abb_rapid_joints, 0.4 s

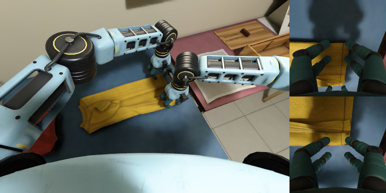R joints 79 45 -97 122 -105 82 -31, 368 -123 798, -1 0 -100, 34 -94 0, 29, tips 18 -23 131, 19 22 131, -19 22 131, -19 -22 131. L joints 85 -10 -105 47 -84 76 -13, 521 -71 797, 0 0 -100, 33 -94 0, 29, tips 19 22 131, 19 -23 131, -19 -22 131, -19 23 131. Torso joints 628. Base. Head 0 62. Camera 119 -2 1309, 47 0 -88, 0 -100 0
T_ROB_R: MoveAbsJ [79.0,44.9,-97.3,121.7,-104.6,81.6,-31.2], vmax, fine, tool0;
T_ROB_R: g_MoveTo 28.9;
T_ROB_R: Set_thumb [18.5,-22.6,131.0];
T_ROB_R: Set_index [18.6,22.5,131.2];
T_ROB_R: Set_middle [-18.6,22.4,130.8];
T_ROB_R: Set_ring [-18.6,-22.1,130.9];
T_ROB_L: MoveAbsJ [85.2,-9.8,-104.9,47.3,-84.0,76.5,-13.4], vmax, fine, tool0;
T_ROB_L: g_MoveTo 28.6;
T_ROB_L: Set_thumb [18.7,22.3,130.6];
T_ROB_L: Set_index [18.6,-22.5,131.1];
T_ROB_L: Set_middle [-18.6,-22.2,130.8];
T_ROB_L: Set_ring [-18.6,22.6,131.0];
Set_torso [628.2];
Set_base [0.0,0.0,0.0];
Set_head [-0.1,61.7];

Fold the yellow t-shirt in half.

T_ROB_R: MoveAbsJ [76.7,43.8,-99.0,119.9,-107.7,79.4,-31.0], vmax, fine, tool0;
T_ROB_R: g_MoveTo 29.2;
T_ROB_R: Set_thumb [18.5,-22.8,131.1];
T_ROB_R: Set_index [18.6,22.1,130.5];
T_ROB_R: Set_middle [-18.6,22.8,130.9];
T_ROB_R: Set_ring [-18.6,-22.2,130.7];
T_ROB_L: MoveAbsJ [82.8,-10.6,-106.0,45.5,-84.9,74.5,-14.0], vmax, fine, tool0;
T_ROB_L: g_MoveTo 28.5;
T_ROB_L: Set_thumb [18.7,22.5,130.6];
T_ROB_L: Set_index [18.6,-22.3,131.2];
T_ROB_L: Set_middle [-18.6,-23.0,131.2];
T_ROB_L: Set_ring [-18.6,23.0,131.0];
Set_base [-0.1,-0.1,0.0];
